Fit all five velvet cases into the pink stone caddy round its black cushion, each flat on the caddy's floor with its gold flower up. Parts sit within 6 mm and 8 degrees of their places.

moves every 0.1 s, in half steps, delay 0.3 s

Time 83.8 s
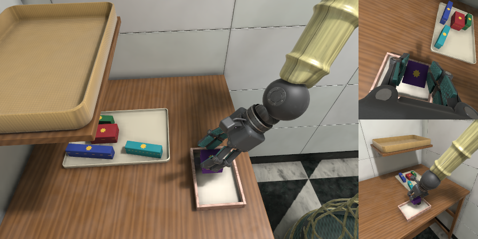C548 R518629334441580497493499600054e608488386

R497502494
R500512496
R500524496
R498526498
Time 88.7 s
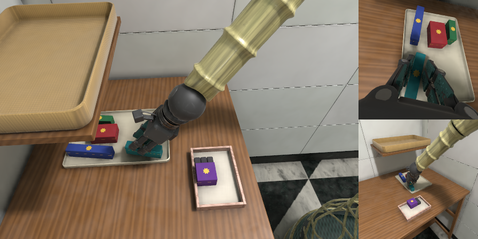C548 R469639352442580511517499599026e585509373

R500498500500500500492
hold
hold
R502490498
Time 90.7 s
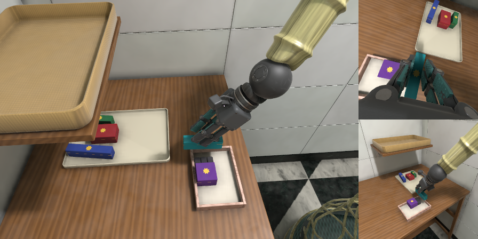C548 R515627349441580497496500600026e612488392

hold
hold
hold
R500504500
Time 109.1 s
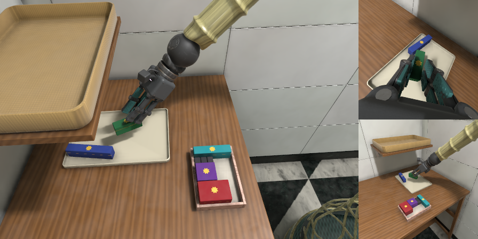C548 R466625367437570466451499587026e593509399

R573502469498460498500
R573502469500460498500
R571500469500462498500
R571500467500460498500
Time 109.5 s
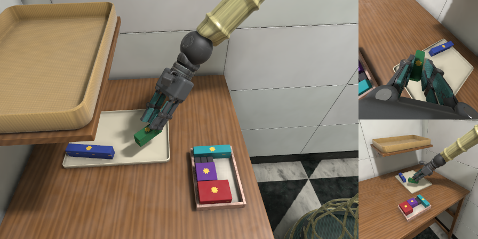C548 R482625360450570449428499570026e599507408

R573502467500460500500
R573502469500460500500
R573502471500460498500
R571504469500460498500
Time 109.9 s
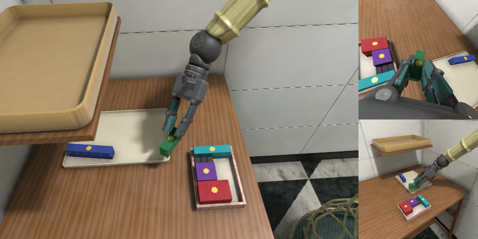C548 R497625353467570437411499546026e603505412

R571506469500462498500
R569508471498462498500
R562508474498466498500
R550508479500472498500
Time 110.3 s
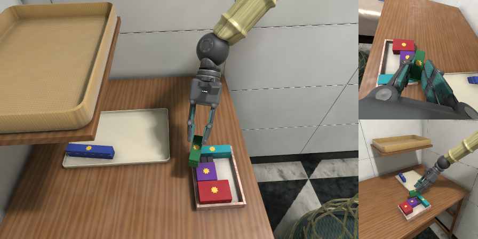C548 R513626347486570430402499519026e605504413

R535506484500480498500
R521504490500488500500
R510502497
hold
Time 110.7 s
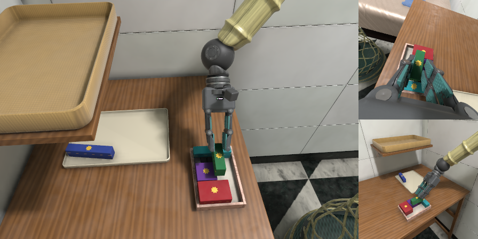C548 R525627341502570429400500497026e605504412

hold
hold
R500502500
hold
R502502502
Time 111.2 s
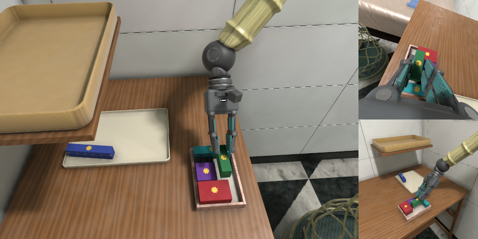C548 R527628341505570429400500493026e605504412

R502502502502500502500
R500506502
R500510500
R500514500
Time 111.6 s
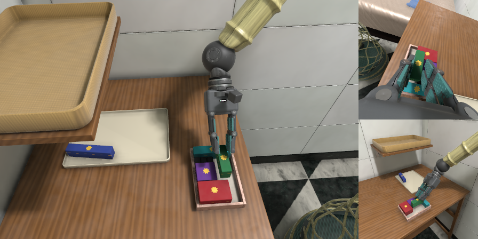C548 R527628341505570429400500493026e605504412

R500516500
R500516498
R500516498
R500518500
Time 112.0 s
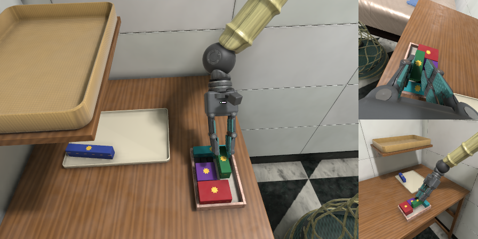C548 R527630341504571429400499493026e604505412

R498518500
R498520500
R498520498
R498516498
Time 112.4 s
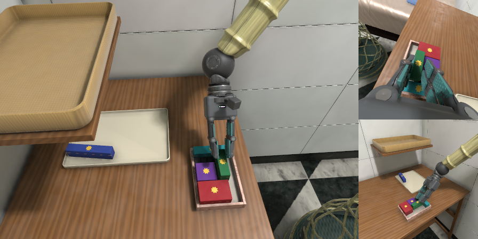C548 R527634341504571429400499493026e602507413

R498510500
R498504500
hold
hold
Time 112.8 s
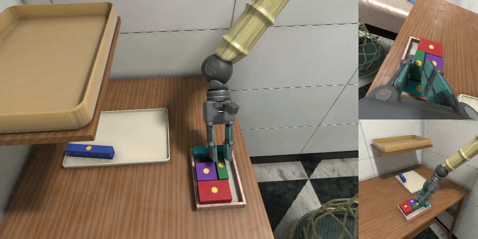C548 R526638341505571429400500493026e600510413

hold
R500500500500500500510
R500500500500500500507
hold
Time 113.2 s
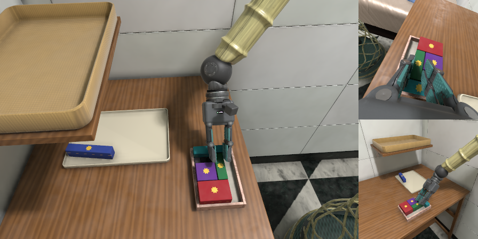C548 R526639341504571429400499493026e599510413

hold
R500496498
R500488498
R500476500
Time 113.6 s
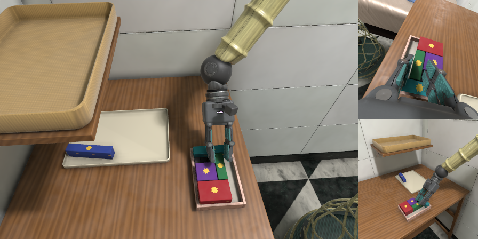C548 R526639341504571429400499493033e599510413

R500462500
R492462499500504500510
R478472500500512500500
R462484504498520500500
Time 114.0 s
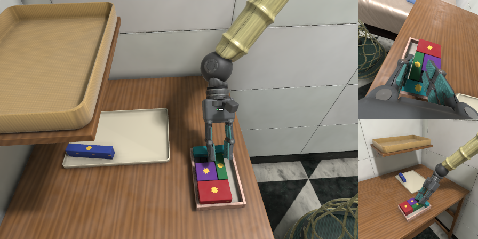C548 R526635341504571429400499493033e601509413

R450494505498526500500
R440500504498530500500
R432500503498534502500
R428500505498538502500
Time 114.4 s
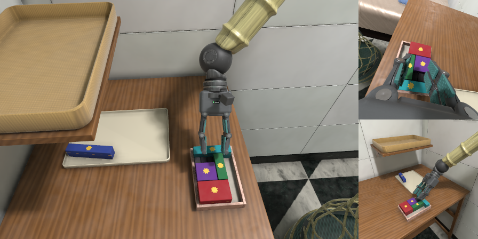C548 R520630342496570429400499504043e603505412

R428498507498538502500
R428498505498538502500
R428500503498538504500
R428502505498538504500
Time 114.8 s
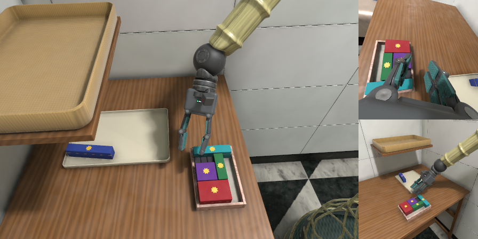C548 R505630343478569431404499530043e601508412

R428500507498540502500
R428498505498538502500
R430500505500538502500
R428500507500538502500
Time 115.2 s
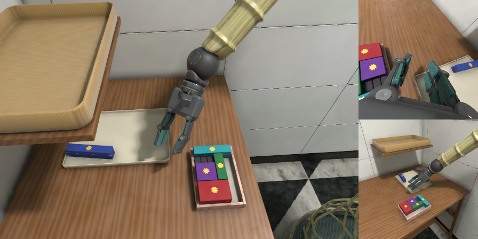C548 R489630345459568439416498555043e598511411

R428500505498538504500
R428500505498538504500
R430500507498538502500
R430498505500538502500
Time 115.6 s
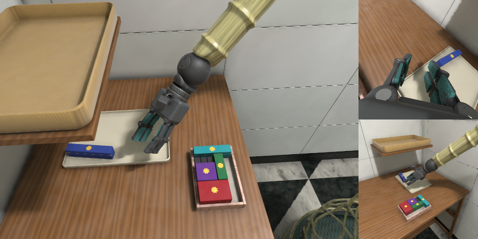C548 R474630346443567452435498576043e593514408

R428498505500538504500
R428500505498538504500
R429502509498540502500e466528459
R430502507498540502500e464522439
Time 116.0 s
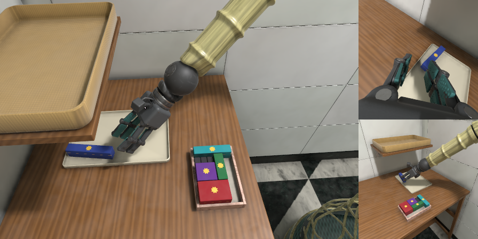C548 R458630347431565469458498591043e587519404

R432500501500538502500e464526437
R436504504500534502500e466528439
R444504508500530502500e470528445
R458502504500522502500e478524460
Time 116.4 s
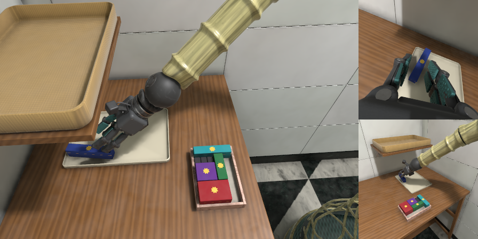C548 R443630349424564489486500599043e580524394

R474500501500514502500e485518473
R486498501500508502500
hold
hold
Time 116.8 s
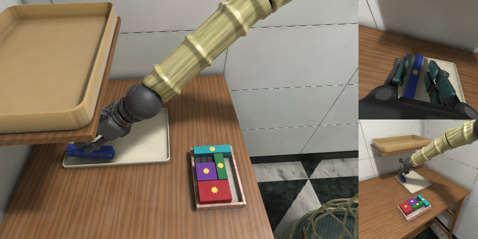C548 R432631350423563504505500600043e574530383

hold
R492510501502502502500
R486522501
R488532499
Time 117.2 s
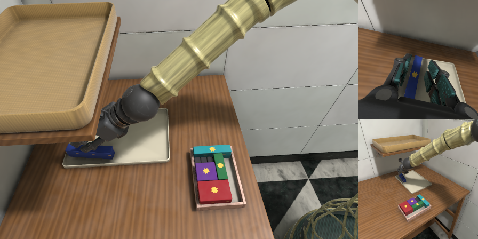C548 R431631350422563505507500600043e573531381

R496530500500500502500
R500522500
R500512498500500500477
R498504498
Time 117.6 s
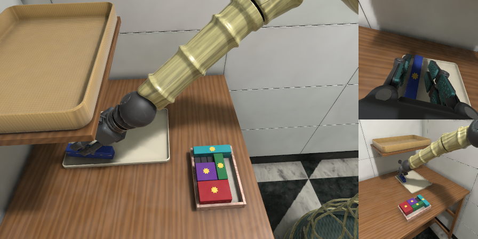C548 R429636351422562507508499600043e571535380

hold
R500500500
hold
R500500500500500500492
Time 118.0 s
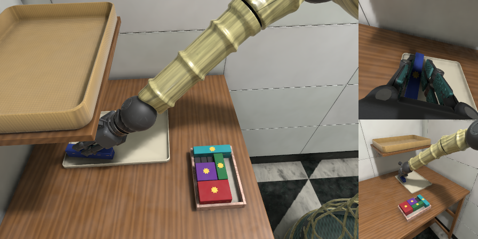C548 R429638350422562507508499600026e570538380

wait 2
R500494500
R500488500
R502478500
R508470497500502500500
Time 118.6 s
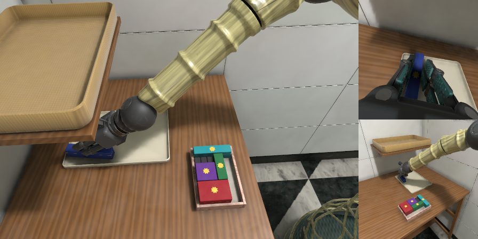C548 R429638350422562507508499600026e570538380

R522468496500508500500
R537474492500516500500
R557486488500524500500
R575494485502530500500
